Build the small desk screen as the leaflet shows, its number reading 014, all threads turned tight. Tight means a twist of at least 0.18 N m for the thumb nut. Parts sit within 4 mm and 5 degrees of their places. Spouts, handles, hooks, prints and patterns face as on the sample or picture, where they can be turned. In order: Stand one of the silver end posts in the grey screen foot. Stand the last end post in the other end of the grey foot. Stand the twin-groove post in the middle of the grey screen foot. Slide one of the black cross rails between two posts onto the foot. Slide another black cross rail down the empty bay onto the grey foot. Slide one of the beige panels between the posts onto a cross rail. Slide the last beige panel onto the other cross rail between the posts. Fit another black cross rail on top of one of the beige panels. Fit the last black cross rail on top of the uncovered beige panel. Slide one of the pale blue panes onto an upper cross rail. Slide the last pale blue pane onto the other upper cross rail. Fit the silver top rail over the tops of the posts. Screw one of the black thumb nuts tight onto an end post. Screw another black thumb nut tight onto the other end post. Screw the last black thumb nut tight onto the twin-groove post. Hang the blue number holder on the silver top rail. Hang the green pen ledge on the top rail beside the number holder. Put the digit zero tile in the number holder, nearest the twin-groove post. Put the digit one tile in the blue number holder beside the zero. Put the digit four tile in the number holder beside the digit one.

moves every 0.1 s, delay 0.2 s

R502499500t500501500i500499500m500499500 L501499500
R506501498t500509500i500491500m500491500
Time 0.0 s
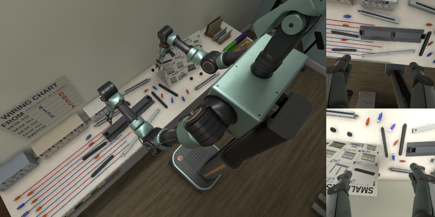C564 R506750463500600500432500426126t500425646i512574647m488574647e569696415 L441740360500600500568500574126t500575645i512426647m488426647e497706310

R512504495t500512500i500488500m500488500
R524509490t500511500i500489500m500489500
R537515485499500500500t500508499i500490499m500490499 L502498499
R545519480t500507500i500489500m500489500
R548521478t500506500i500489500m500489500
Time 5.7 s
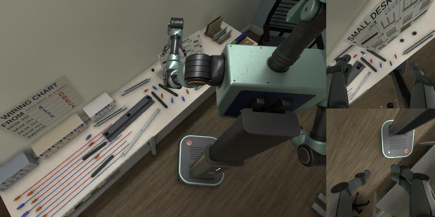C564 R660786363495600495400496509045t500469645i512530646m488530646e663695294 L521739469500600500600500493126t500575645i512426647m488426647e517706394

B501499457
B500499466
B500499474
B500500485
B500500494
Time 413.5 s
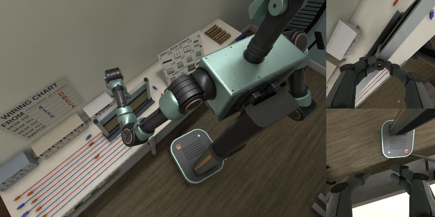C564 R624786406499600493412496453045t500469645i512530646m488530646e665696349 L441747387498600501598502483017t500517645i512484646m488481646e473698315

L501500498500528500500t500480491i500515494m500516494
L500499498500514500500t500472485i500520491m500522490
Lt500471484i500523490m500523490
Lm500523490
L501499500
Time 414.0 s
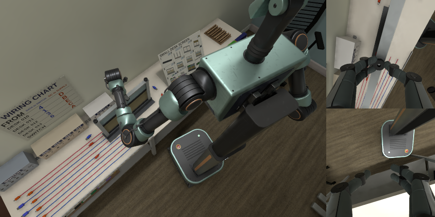C564 R624786406499600494412496453045t500469645i512530646m488530646e665696349 L441747387499600502586502449014t500515644i512485645m488483645e473697314

hold
L501499500500504500500
L501499500500522500500
L500499499500540500500
L501499499500550500500
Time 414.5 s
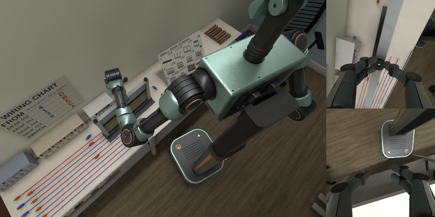C564 R624786406499600494412496453045t500469645i512530646m488530646e665696349 L441747387498600501583502445013t500515644i512485645m488483645e473698314

L501499500500548500500
L501499500500532500500
L502499501500513500500
Li500524489m500520491
hold
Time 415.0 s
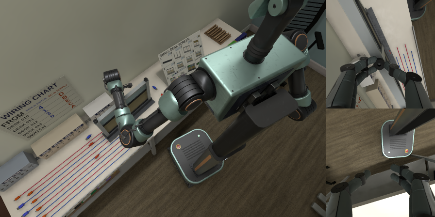C564 R624786405499600494412496453045t500469645i512530646m488530646e664696349 L440747386500600502529502404013t500515644i512484646m488485645e472696313

hold
L502498501500500500500
L502498501500499500500t500478489i500519492m500515494
L502498502500497500500t500492497i500507498m500505498
L502498502500497500500t500501500i500499500m500499500
Lt500502500i500498500m500498500
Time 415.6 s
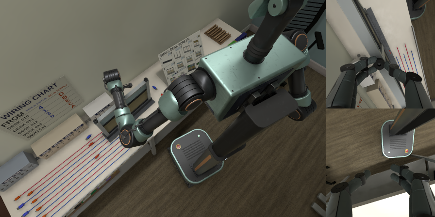C564 R624786405499600494412496453045t500469645i512530646m488530646e664696349 L440747386500600502529502404013t500515644i512484646m488485645e472696313

Lt500502500i500497500m500497500
Lt500503500i500496500m500496500
Lt500505500i500495500m500494500
Lt500506500m500493501
L501498499i500497500m500496501
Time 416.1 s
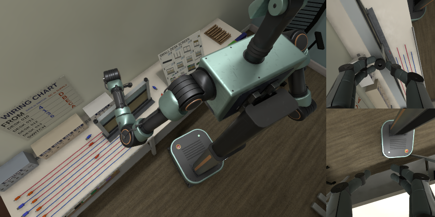C564 R624786406499600494412496453045t500469645i512530646m488530646e665696349 L441747387500600502532502405021t500520645i512481646m488481645e472697313

L501494499t500502501m500499501
L501488499t500505500i500494500m500496500
L501477500t500508500i500491500m500492500
L501468500
L500469500500499500500
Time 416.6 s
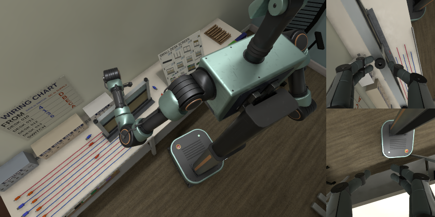C564 R624786406499600493412496453045t500469645i512530646m488530646e665696349 L441744387500600502532502405033t500526645i512476646m488476646e471696313

L501475499
L501485499
hold
L501499500
hold
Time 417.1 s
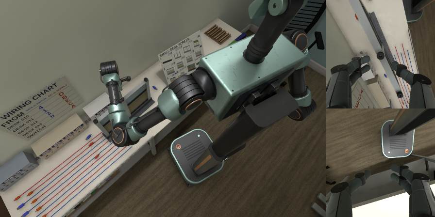C564 R624786406499600493412496453045t500469645i512530646m488530646e665696349 L441732387500600502533502406048t500533645i512468646m488468646e465689311

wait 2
B501498499
B503491496
B506481492
B508470488
B511461484
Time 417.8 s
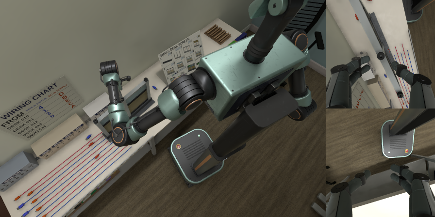C564 R624786406499600494412496453045t500469645i512530646m488530646e665696349 L441732387500600502532502405048t500533645i512468646m488468646e466689313

B514452481
B517445478
B517440476
B518437474
B519434472
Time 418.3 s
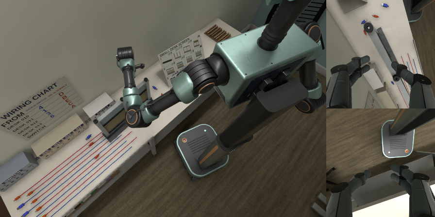C564 R645786419499600494409496459045t500469645i512530646m488530646e682696360 L461731412500600502526502404048t500533645i512468646m488468646e480689336

B519433472
B519433472
B518436474
B518437474
B516444477
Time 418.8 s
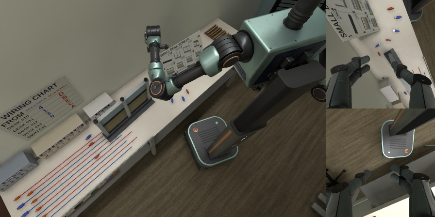C564 R678786438498600494405496468045t500469645i512530646m488530646e708696375 L494732449500600502517502401048t500533645i512468646m488468646e505689371

B514451479
B512459482
B510466486
B507476490
B504486494
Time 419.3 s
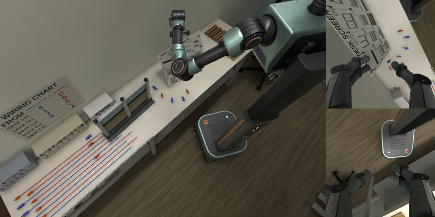C564 R707787450497600494403496476045t500469645i512530646m488530646e731696385 L525731477500600501509501400048t500533645i512468646m488468646e529689398

B502494497
B504493497
B509487494
B515476489
B520467485
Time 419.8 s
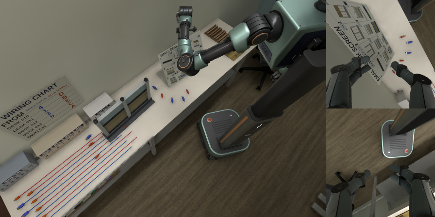C564 R714786453497600494402496478045t500469645i512530646m488530646e738696387 L533731483500600502506502400048t500533645i512468646m488468646e536689405

B525459482
B529452479
B532447476
B534444474
B535442473
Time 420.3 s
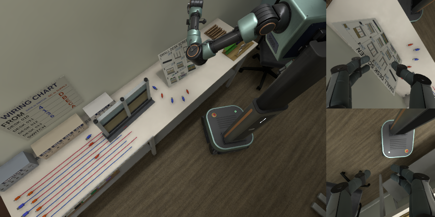C564 R732786465497600494401496484045t500469645i512530646m488530646e752696398 L552731505500600502501502400048t500533645i512468646m488468646e551689427

B535441473
B535441472
B536441472
B533445474
B531449477
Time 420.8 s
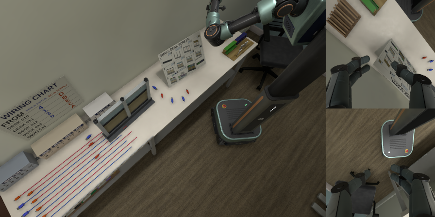C564 R763786482497600495400496494045t500469645i512530646m488530646e776696413 L588732540501600502491502400048t500533645i512468646m488468646e579689462

B527455479
B524461482
B519469486
B514478490
B508486493
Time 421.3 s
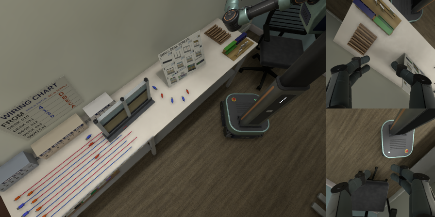C564 R791786494496600495400496502045t500469645i512530646m488530646e799696424 L622731567500600501482502402048t500533645i512468646m488468646e606689489

B503494497
hold
hold
hold
hold
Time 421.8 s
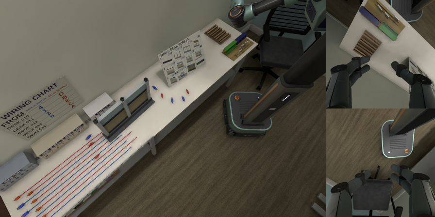C564 R799786496496600495400496504045t500469645i512530646m488530646e805696426 L631731573501600502480502402048t500533645i512468646m488468646e613689496

hold
hold
hold
hold
L501500499
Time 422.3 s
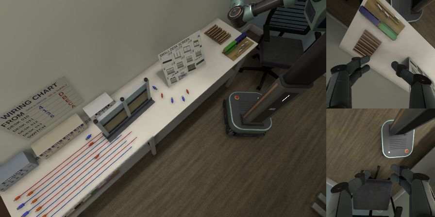C564 R798786496496600495400496504045t500469645i512530646m488530646e804696427 L631732573501600502480502402048t500533645i512468646m488468646e613689496

L505505500500497500500
L511513502500494500500
L521525505500489500500
L529535507500484500500
L534541507500481501500
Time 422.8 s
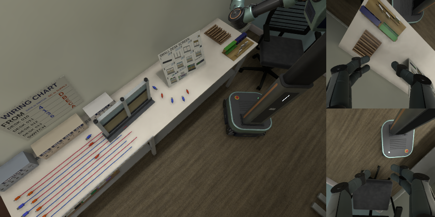C564 R798786496496600495400496504045t500469645i512530646m488530646e804696427 L632734573501600502484502401048t500533645i512468646m488468646e617693496

L535544508500480501500
L535544508500480501500
L535544508501480500500
L535545508501480500500
L534544508501480501500
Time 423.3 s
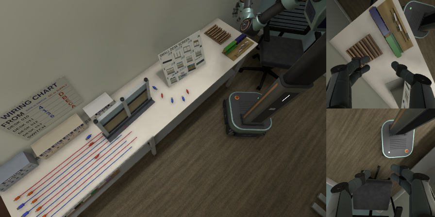C564 R798786496496600495400496504045t500469645i512530646m488530646e804696427 L649756578500600501517501401048t500533645i512468646m488468646e644711499

L535545508501480501500
L535545507501480500500
L533544508501481500500
L531543507501482500500
L524539505501486500500
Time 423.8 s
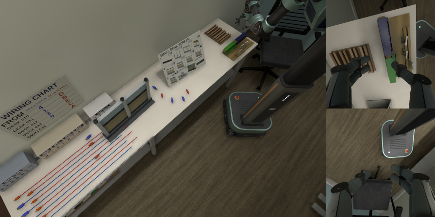C564 R799786496496600495400496504045t500469645i512530646m488530646e804696427 L667780582499600501551502414048t500533645i512468646m488468646e667716502

L516533503500490500500
L507523502
L502513500
L499505499501500500500
hold
